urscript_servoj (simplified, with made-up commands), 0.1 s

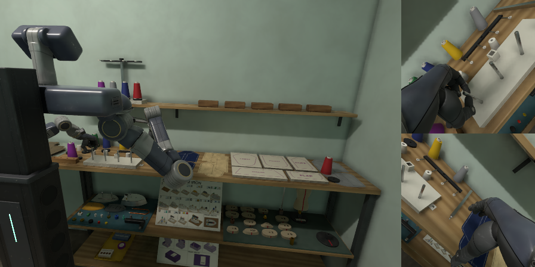R joints 82 52 -64 135 57 -94 19, 381 -252 157, 9 2 -100, 98 20 9, 96, tips 15 -12 123, 21 106 124, 4 106 125, -13 107 122, -28 104 102. L joints 64 46 -84 122 36 -77 24, 446 148 72, 8 -4 -100, -93 35 -8, 0, tips 17 -35 106, 19 -53 108, 6 -44 69, -10 -41 61, -20 -38 56. Torso joints 518. Base. Camera -630 -589 522, 96 9 -27, 10 -99 3
right: servoj([1.4276, 0.9039, -1.1147, 2.3555, 1.0005, -1.6369, 0.3362])
right: rq_move(0)
right: set_thumb([0.015, -0.012, 0.123])
right: set_index([0.021, 0.106, 0.124])
right: set_middle([0.004, 0.106, 0.125])
right: set_ring([-0.013, 0.107, 0.122])
right: set_little([-0.028, 0.104, 0.102])
left: servoj([1.1240, 0.8080, -1.4641, 2.1256, 0.6252, -1.3419, 0.4119])
left: rq_move(255)
left: set_thumb([0.017, -0.035, 0.106])
left: set_index([0.019, -0.053, 0.108])
left: set_middle([0.006, -0.044, 0.069])
left: set_ring([-0.010, -0.041, 0.061])
left: set_little([-0.020, -0.038, 0.056])
set_torso([0.518])
set_base([0.000, 0.000, 0.0000])

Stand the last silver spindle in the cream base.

left: servoj([1.1393, 0.7951, -1.4821, 2.1212, 0.6131, -1.3286, 0.4026])
left: set_thumb([0.018, -0.040, 0.104])
left: set_index([0.020, -0.048, 0.105])
left: set_middle([0.006, -0.043, 0.070])
left: set_ring([-0.010, -0.041, 0.062])
left: set_little([-0.019, -0.038, 0.056])
set_base([0.000, 0.000, -0.0002])
